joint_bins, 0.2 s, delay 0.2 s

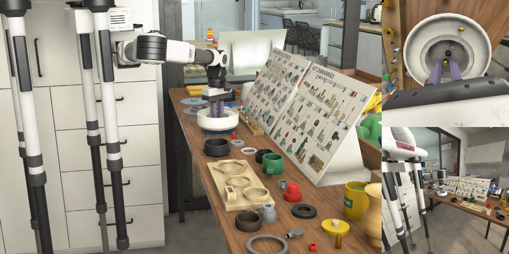R joints 101 100 -98 135 -89 77 -68, 520 -189 48, 0 0 -100, -98 -21 0, 20. Torso joints 613. Base. Camera -273 -1662 527, 40 87 -29, 90 -43 -3

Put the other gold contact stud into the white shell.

129 132 136 128 136 131 126 45 128 128 128 128
